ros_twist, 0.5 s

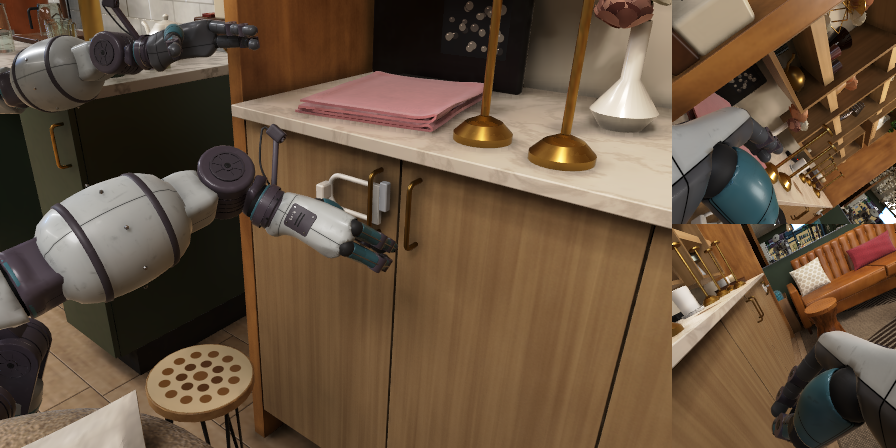R 762 -127 809, 76 35 -54, 42 -91 1, 0, tips 21 49 153, 30 66 155, 6 64 155. L 502 171 1067, 46 -89 3, -88 -46 -10, 119, tips 21 13 152, 30 -130 154, 6 -130 154. Camera 630 -899 1213, 7 90 -42, 100 -8 0

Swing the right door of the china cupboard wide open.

right_twist: {linear: {x: 0.026, y: 0.067, z: 0.010}, angular: {x: -0.01, y: 0.00, z: 0.07}}
right_gripper: {position: 0.025}
right_thumb: {thumb_x: -0.001, thumb_y: -0.035, thumb_z: 0.001}
right_index: {index_x: -0.001, index_y: 0.035, index_z: 0.001}
right_middle: {middle_x: 0.001, middle_y: 0.030, middle_z: 0.000}
left_twist: {linear: {x: 0.000, y: 0.001, z: 0.000}, angular: {x: 0.00, y: 0.00, z: 0.00}}
left_gripper: {position: 0.119}
left_thumb: {thumb_x: 0.000, thumb_y: 0.000, thumb_z: 0.000}
left_index: {index_x: 0.000, index_y: 0.000, index_z: 0.000}
left_middle: {middle_x: 0.000, middle_y: 0.000, middle_z: 0.000}
